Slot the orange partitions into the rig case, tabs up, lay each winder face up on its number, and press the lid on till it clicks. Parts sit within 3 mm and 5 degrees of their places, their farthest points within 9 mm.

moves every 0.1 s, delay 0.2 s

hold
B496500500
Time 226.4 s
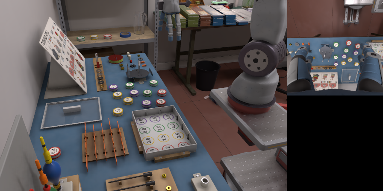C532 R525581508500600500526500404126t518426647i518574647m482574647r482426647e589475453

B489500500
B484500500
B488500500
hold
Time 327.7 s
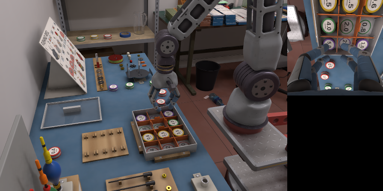C532 R517630439500600500405500469029t518478646i518523647m482523647r482477646e584500441

R503502558501497500500
R502502556
R502501546501498500500
R501501534
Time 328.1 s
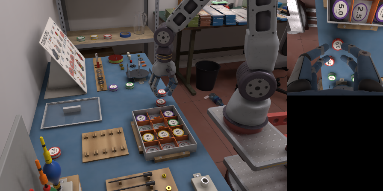C532 R518631464500600500406500466029t518478646i518523647m482523647r482477646e582501447

R500501518
R500501506
hold
hold
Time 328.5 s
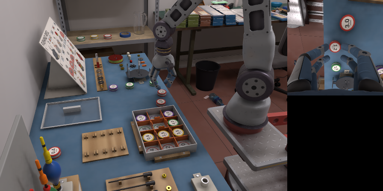C532 R518632480500600500407500464029t518478646i518523647m482523647r482477646e579502452

hold
hold
hold
R500509499
R500517498499501500500
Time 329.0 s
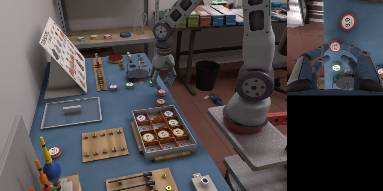C532 R518631480500600501407500464029t518478646i518523647m482523647r482477646e579502452

R500518499
R500514500
R500508500
hold
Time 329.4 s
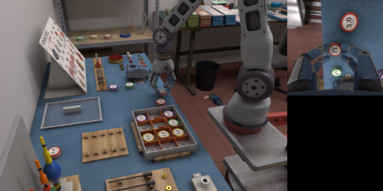C532 R518638479500600500406500465029t518478646i518523647m482523647r482477646e575503454

hold
Rt500501500i500498500m500498500r500501500
Rt500504500i500495500m500495500r500504500
Ri500495500
Rt500504501i500495500m500495500r500504501
Rt500504501i500495500m500495500r500504501
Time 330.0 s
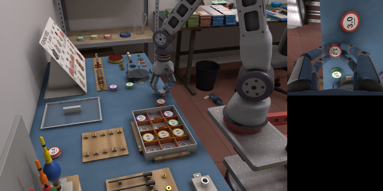C532 R518639479500600500406500465025t518480646i518520647m482520647r482479646e573503455

Rt500504500i500494500m500495500r500504500
Rt500506500i500499500m500499500r500506500
Rt500507499r500507499
Rm500501499
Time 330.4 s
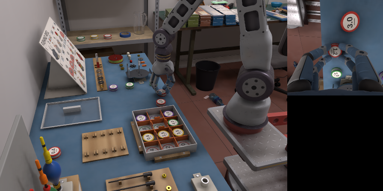C532 R518639479500600500406500465017t518483647i518516647m482517647r482482647e573503454

Rt500507499r500501499
Rt500503499i500495499m500496499r500504499
Rt500504498i500492497m500492498r500507497
hold
hold
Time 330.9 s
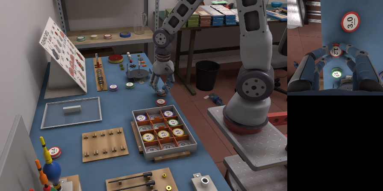C532 R519639479500600500406500465015t518487647i518518647m482518647r482484647e574503454

hold
R500491499
R500480497
R500473486
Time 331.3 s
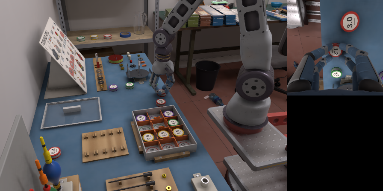C532 R518638479500600500406500465015t519487647i518518647m482517647r482484647e573503454

R500474472500501500500
R500484458500502500500
R500495448500502500500
R500500443500502500500
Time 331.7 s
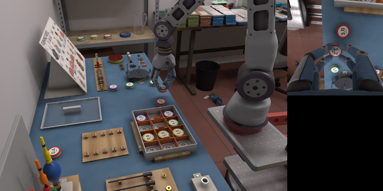C532 R519628471500600500406500466015t519487647i518518647m482517647r482484647e583501449

R500501443
R499501443499501500500
R500501443499502500500
R500501442499502500500
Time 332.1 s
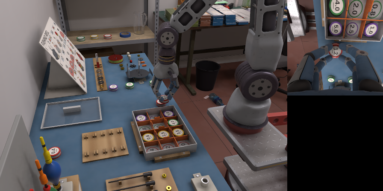C532 R519627447500600501405500468015t519487647i518518647m482517647r482484647e588500443

R500501442499502500500
R499501443499502500500
R499501443
R499501443499502500500
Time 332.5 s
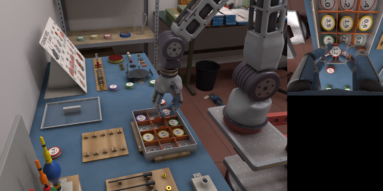C532 R520628422500600501404500471015t519487647i518518647m482517647r482484647e587500438

R500501445
R500501454499501500500
R499501466499501500500
R499501482
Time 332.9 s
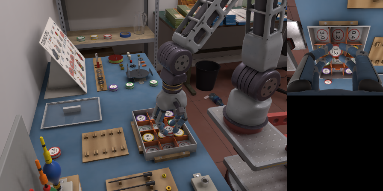C532 R520628398500600501404500473015t519487647i518518647m482517647r482484647e582501431

hold
hold
hold
hold
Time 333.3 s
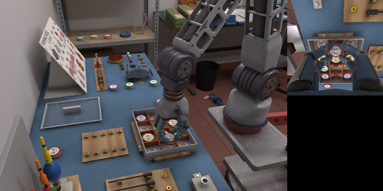C532 R520628391500600500404500474015t519487647i518518647m482517647r482484647e580502428

hold
R500500499
hold
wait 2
R499509500
